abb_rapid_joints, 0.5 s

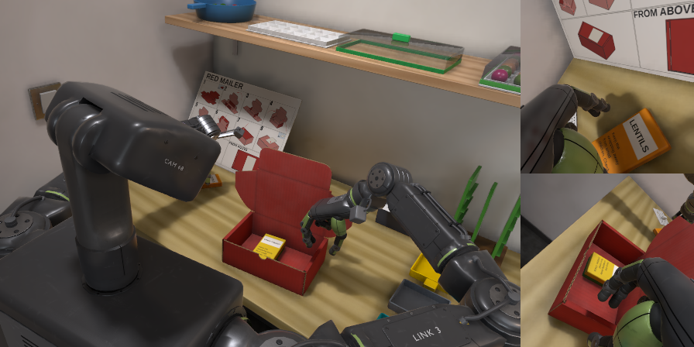R joints 90 46 -81 94 114 -70 -40, 480 -124 129, 0 0 -100, 7 100 0, 36, tips 15 21 125, 24 72 125, 6 73 125, -10 40 66, -22 39 60. L joints 94 21 -116 33 79 -62 68, 717 357 45, 0 0 -100, -68 -73 0, 93, tips 15 7 124, 23 -100 126, 6 -102 125, -10 -40 66, -22 -39 59. Torso joints 416. Base. Camera -229 -314 715, 78 39 -50, 47 -88 6
T_ROB_R: MoveAbsJ [90.3,45.6,-80.9,93.9,113.7,-69.7,-40.1], vmax, fine, tool0;
T_ROB_R: g_MoveTo 36.5;
T_ROB_R: Set_thumb [15.0,21.1,124.7];
T_ROB_R: Set_index [24.0,72.2,125.0];
T_ROB_R: Set_middle [5.8,72.9,124.8];
T_ROB_R: Set_ring [-10.0,39.9,66.3];
T_ROB_R: Set_little [-21.6,38.8,59.9];
T_ROB_L: MoveAbsJ [93.8,21.1,-115.9,32.7,78.5,-62.0,67.6], vmax, fine, tool0;
T_ROB_L: g_MoveTo 93.0;
T_ROB_L: Set_thumb [15.0,7.1,124.1];
T_ROB_L: Set_index [23.3,-99.6,126.3];
T_ROB_L: Set_middle [6.3,-102.3,125.2];
T_ROB_L: Set_ring [-10.2,-40.1,66.1];
T_ROB_L: Set_little [-21.8,-39.3,59.2];
Set_torso [416.4];
Set_base [0.0,0.0,0.0];

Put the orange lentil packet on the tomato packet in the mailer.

T_ROB_R: g_MoveTo 36.7;
T_ROB_R: Set_thumb [14.9,21.4,124.6];
T_ROB_R: Set_middle [5.5,72.9,124.6];
T_ROB_R: Set_ring [-10.1,40.0,66.4];
T_ROB_R: Set_little [-21.2,38.8,60.3];
T_ROB_L: MoveAbsJ [90.2,19.4,-115.1,28.8,77.9,-59.7,67.0], vmax, fine, tool0;
T_ROB_L: g_MoveTo 39.8;
T_ROB_L: Set_thumb [15.0,-21.3,124.3];
T_ROB_L: Set_index [23.3,-77.6,125.2];
T_ROB_L: Set_middle [6.2,-78.4,125.2];
T_ROB_L: Set_ring [-10.3,-40.0,65.4];
T_ROB_L: Set_little [-21.3,-39.0,59.1];
Set_base [-0.1,-0.1,0.0];
